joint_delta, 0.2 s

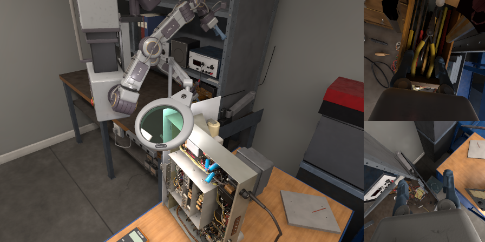R joints 155 -9 -7 33 -7 -79 20, 514 -182 630, 69 -14 -71, -20 -98 0, 72. L joints 106 -5 35 59 42 -6 -4, 588 115 123, 54 13 -83, 22 -98 0, 43. Torso joints 786. Base. Camera -104 -1135 841, 36 77 -53, 92 -40 5

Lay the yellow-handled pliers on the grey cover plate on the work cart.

R499500500498500499500500 L502500498486499482492490 B500500500
